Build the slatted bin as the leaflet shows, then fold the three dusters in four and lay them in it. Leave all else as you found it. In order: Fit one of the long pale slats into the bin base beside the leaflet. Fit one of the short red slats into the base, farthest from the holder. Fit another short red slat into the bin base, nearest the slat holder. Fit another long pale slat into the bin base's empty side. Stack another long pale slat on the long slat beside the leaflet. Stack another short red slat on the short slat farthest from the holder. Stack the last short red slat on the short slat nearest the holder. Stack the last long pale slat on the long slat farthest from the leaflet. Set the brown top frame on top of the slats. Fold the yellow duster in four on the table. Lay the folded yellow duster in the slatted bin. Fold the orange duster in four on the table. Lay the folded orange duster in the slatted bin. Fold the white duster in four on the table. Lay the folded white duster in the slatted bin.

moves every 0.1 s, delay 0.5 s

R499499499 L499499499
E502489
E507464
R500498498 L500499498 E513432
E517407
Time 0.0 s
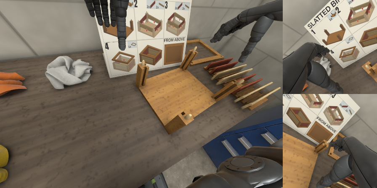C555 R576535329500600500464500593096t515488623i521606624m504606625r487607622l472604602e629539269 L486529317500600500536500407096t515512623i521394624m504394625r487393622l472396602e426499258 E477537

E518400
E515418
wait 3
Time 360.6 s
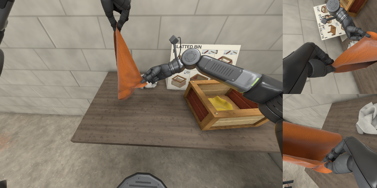C545 R500569343421537452469543585000t514539625i523548625m506549626r490543556l478542551e602549288 L477517349478582553404493472000t515457625i524450626m504453625r490457556l478458551e406521295 E503535

R508488489513502490500 L489506492499492491500
R507488489513502490500 L489506491499492491500
R507488489512502490500 L490506491499493491500
R507489490512502490500 L490506491499493491500
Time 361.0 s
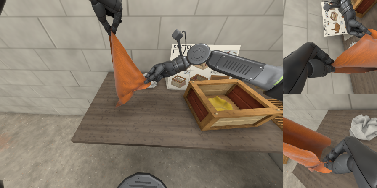C545 R504566340426555462476531592000t514539625i523548625m506549626r490543556l478542551e606540284 L472519346483585550407504462000t515457625i524449626m504454625r490457556l478458551e399526293 E503535

R506488489512502490500e502480489 L491507491499492491500
R506488489512501490500e501480489 L491507491499492491500
R505487489513501490500 L492508491499492491500
R505487490513502490500 L492508491499492491500
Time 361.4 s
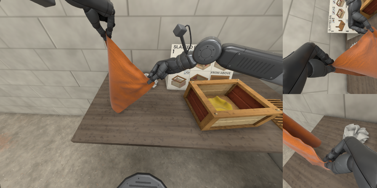C545 R507563337433569473481519596000t514539625i523548625m506548626r490543556l478542551e609534280 L468522344488587548412513454000t516457625i524449626m504454625r490457556l478458551e394529291 E503535

R504487489512502490500 L492509491499492491500
R504487489512502490500 L492508491499492491500
R503487489512502490500 L493509491500493491500
R503486490512502490500 L494509491500493491500
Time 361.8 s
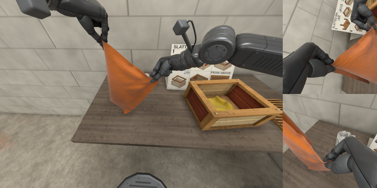C545 R511559333444582489486504599000t514539625i523548625m506548626r490543556l478542551e610525274 L464525340495589546421524444000t516457625i524449626m504454625r490457556l478458551e386534286 E503535

R503486490512502490500 L494510491499492491500
R503486490513501490500 L495510491499492490500
R502487489513501490500e494483492 L496510490499492491500
R501487489513502490500 L496510490499492491500
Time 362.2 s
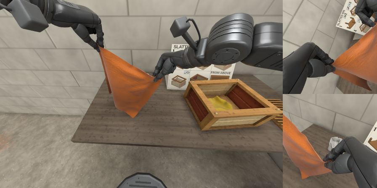C545 R513554330456590505488489599000t514540625i523548625m506548626r490543556l478542551e610519271 L461529337501590544431533435000t516457625i524449626m504454625r490457556l478458551e381538282 E503535

R500487489512502490500 L496509490499492491500
R500487490512502490500 L497509491499493491500
R500487491511502491500 L498509491499493492500
R500489492510501492500 L499508492499494492500
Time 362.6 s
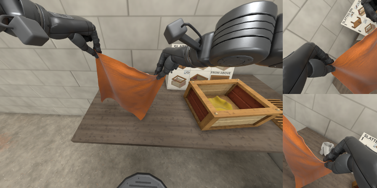C545 R514549327468592521488474596000t514540625i523548625m506548625r490543556l478542551e608513268 L459534334508589544443541428000t516457625i524449626m504454625r490457556l478458551e376542277 E503535

R500491493508501493500 L499507493500495494500
R500493494506501495500 L500505494500496496500
hold
R501498498501500499500
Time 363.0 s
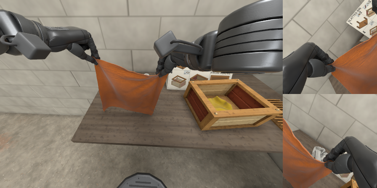C545 R515544324482591538485460590000t514540625i523547625m506548625r490543556l478542551e605506266 L458538331515589544456546422000t516457625i524449626m504455625r490457556l478458551e373545273 E503535

hold
hold
R500499499
hold
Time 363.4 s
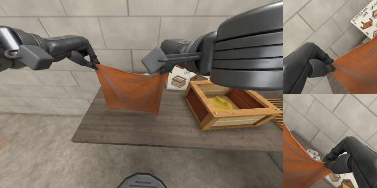C545 R515541322490588547483452586000t514540625i523547625m506548625r490543556l478542551e603503265 L458541328518588545465548420000t516457625i524449626m504455625r490457556l478458551e372546271 E503535

hold
hold
hold
hold
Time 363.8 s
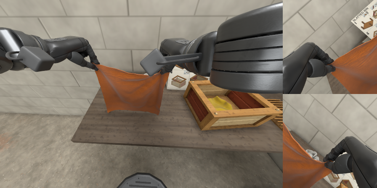C545 R515541322491588547483452586000t514540625i523547625m506548625r490543556l478542551e602503265 L458541328518588545465548420000t516457625i524449626m504455625r490457556l478458551e372546271 E503535

R502499499
L502499498
hold
hold
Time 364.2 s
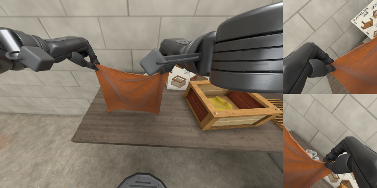C545 R515541322491588547483452586000t514540625i523547625m506548625r490543556l478542551e602503265 L458541328518588545465548420000t516457625i524449626m504455625r490457556l478458551e372546271 E503535

hold
hold
hold
hold
